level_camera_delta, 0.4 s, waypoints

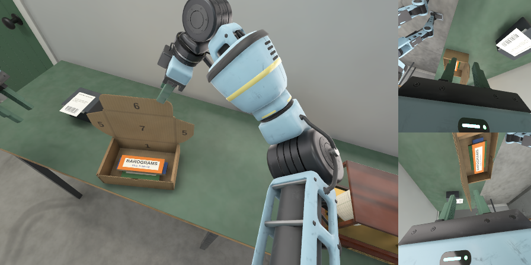R -69 336 374, -45 89 4, -8 1 -100, 42. L -465 420 357, 45 89 -4, 7 1 100, 38. Base. Camera 1500, 5 80 59, 100 -6 0

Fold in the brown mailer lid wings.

R500500500 L599487475500501500500 B500500500
